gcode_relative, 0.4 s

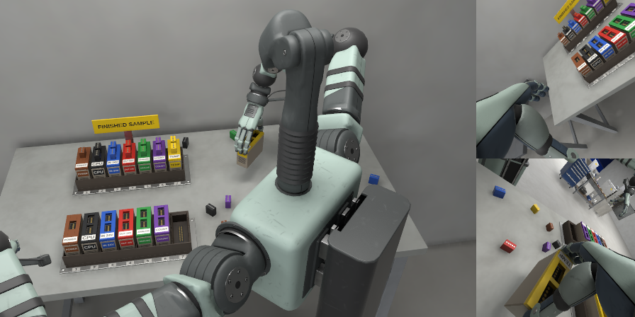R 385 -352 984, 0 -2 -100, -12 99 -2, 81, tips 12 -15 101, 18 95 101, 3 93 104, -10 93 101. L 454 378 1074, 0 0 -100, -87 50 0, 81, tips 13 27 93, 18 -105 93, 4 -106 95, -11 -106 91. Base. Camera -253 590 1873, 45 -62 -64, -81 -59 0

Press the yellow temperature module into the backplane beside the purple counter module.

T1 G91 G1 X2.3 Y109.5 Z17.8 A0.6 B-0.1 C12.4 S80.6
T2 G91 G1 X-0.1 Y0.4 Z-0.1
